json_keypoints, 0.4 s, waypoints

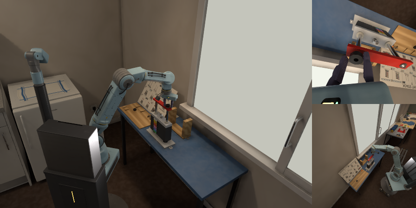R 407 -371 332, 0 0 -100, 23 97 0, 40. Base. Camera -909 -572 1108, 85 17 -50, 22 -98 3
{"arm": {"points": [407.4, -371.4, 452.4, 400.0, -400.3, 332.4, 413.7, -342.4, 332.4]}, "base": [0.0, 0.0, 0.000]}

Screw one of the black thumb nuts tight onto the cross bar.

{"arm": {"points": [391.8, -374.5, 452.4, 408.0, -398.5, 332.2, 374.5, -349.3, 332.7]}}
